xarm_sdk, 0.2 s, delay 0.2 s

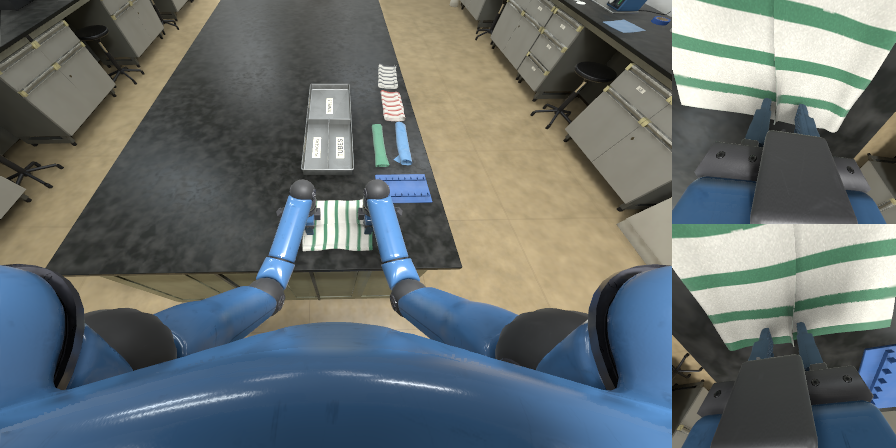R 529 -124 800, 1 0 -100, 100 0 1, 36. L 527 101 800, 0 0 -100, -100 -1 0, 36. Base. Head 0 60. Camera 97 0 1569, 50 0 -87, 0 -100 0
right.set_servo_cartesian([529.5, -124.0, 800.3, 179.6, 0.0, 90.2])
right.set_gripper_position(328)
left.set_servo_cartesian([527.3, 101.2, 799.9, -179.9, -0.2, -89.4])
left.set_gripper_position(327)
base.move(0.0, 0.0, 0.0)
head.move(0.0, 59.9)

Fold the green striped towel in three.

right.set_servo_cartesian([536.1, -120.4, 801.2, 179.5, -0.1, 90.2])
left.set_servo_cartesian([534.9, 98.2, 800.9, -179.7, -0.2, -89.4])
